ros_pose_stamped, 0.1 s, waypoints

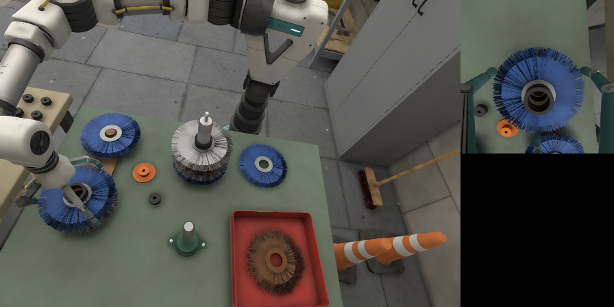R 615 -441 78, 0 0 -100, -56 -83 0, 175, tips 0 -102 195, 92 54 193, -91 53 194. Base. Camera 785 -73 782, -54 3 -84, -22 96 17
pose: {position: {x: 0.6147, y: -0.4407, z: 0.0777}, orientation: {x: -0.956, y: 0.294, z: 0.000, w: 0.001}}
gripper: {position: 0.1749}
thumb: {thumb_x: 0.0000, thumb_y: -0.1024, thumb_z: 0.1950}
index: {index_x: 0.0918, index_y: 0.0539, index_z: 0.1931}
middle: {middle_x: -0.0907, middle_y: 0.0533, middle_z: 0.1939}
base: {forward: 0.0000, left: 0.0000, turn_left: 0.000}

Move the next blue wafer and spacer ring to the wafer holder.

pose: {position: {x: 0.6144, y: -0.4406, z: 0.1192}, orientation: {x: -0.956, y: 0.294, z: 0.002, w: 0.000}}
thumb: {thumb_x: 0.0000, thumb_y: -0.1155, thumb_z: 0.1864}
index: {index_x: 0.1014, index_y: 0.0594, index_z: 0.1851}
middle: {middle_x: -0.1008, middle_y: 0.0588, middle_z: 0.1858}
base: {forward: 0.0000, left: -0.0007, turn_left: 0.000}
